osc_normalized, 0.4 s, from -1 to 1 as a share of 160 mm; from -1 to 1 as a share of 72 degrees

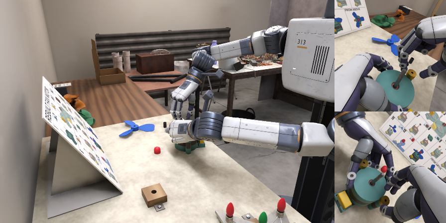R 558 -157 97, 2 1 -100, 97 24 3, 28, tips 15 25 124, 24 68 125, 6 68 125, -10 40 66, -21 39 59. L 579 -109 63, -50 -61 -61, -78 63 0, 78, tips 15 3 125, 24 -90 126, 6 -90 125, -10 -41 60, -21 -40 53. Base. Camera 942 578 462, -36 -85 -38, -92 40 -2

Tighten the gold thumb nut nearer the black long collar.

[-0.025, 0.002, -0.081, 0.005, -0.019, -0.001, 0.43, 0.000, 0.000, 0.000, 0.000, 0.000, 0.000, 0.000, 0.000, 0.000, 0.000, 0.000, 0.000, 0.000, 0.000, 0.000, 0.000, 0.000, 0.000, 0.000, 0.000, 0.000, -0.31, 0.000, 0.000, 0.000, 0.000, 0.000, 0.000, 0.000, 0.000, 0.000, 0.000, -0.006, -0.010, -0.004, -0.005, -0.010, 0.000, 0.000, 0.000]
